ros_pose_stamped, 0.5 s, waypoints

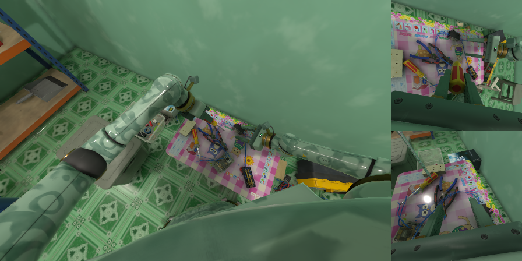R 476 -310 401, 66 46 -59, 63 -77 11, 54. L 530 -134 550, -17 -57 -80, -78 -42 46, 25. Camera 298 -17 1012, 38 -11 -92, -29 -96 0
right_pose: {position: {x: 0.4758, y: -0.3096, z: 0.4010}, orientation: {x: -0.832, y: -0.325, z: -0.438, w: 0.102}}
right_gripper: {position: 0.0540}
left_pose: {position: {x: 0.5305, y: -0.1343, z: 0.5503}, orientation: {x: 0.841, y: -0.441, z: 0.060, w: 0.307}}
left_gripper: {position: 0.0253}

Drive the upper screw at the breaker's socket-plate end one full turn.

right_pose: {position: {x: 0.4826, y: -0.3912, z: 0.3430}, orientation: {x: -0.862, y: -0.250, z: -0.425, w: 0.121}}
left_pose: {position: {x: 0.5295, y: -0.1551, z: 0.5903}, orientation: {x: 0.787, y: -0.559, z: 0.153, w: 0.212}}
left_gripper: {position: 0.0154}
